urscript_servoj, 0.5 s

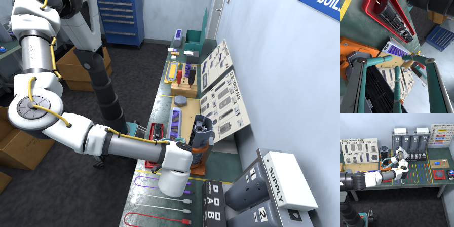R joints 43 60 -57 68 126 -80 -110, 490 -346 131, -7 79 -61, -16 60 79, 31, tips 0 -22 200, 19 11 200, -19 11 199. Torso joints 480. Base. Camera 500 -735 754, -5 67 -74, 99 12 4
servoj([0.7484, 1.0499, -0.9903, 1.1952, 2.1979, -1.4023, -1.9138])
rq_move(209)
set_thumb([0.000, -0.022, 0.200])
set_index([0.019, 0.011, 0.200])
set_middle([-0.019, 0.011, 0.199])
set_torso([0.480])
set_base([0.000, 0.000, 0.0000])

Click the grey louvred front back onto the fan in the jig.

servoj([0.6857, 0.9839, -0.9585, 1.0430, 2.2789, -1.3949, -1.8954])
set_thumb([0.000, -0.022, 0.199])
set_index([0.019, 0.011, 0.199])
set_base([0.000, 0.000, -0.0001])
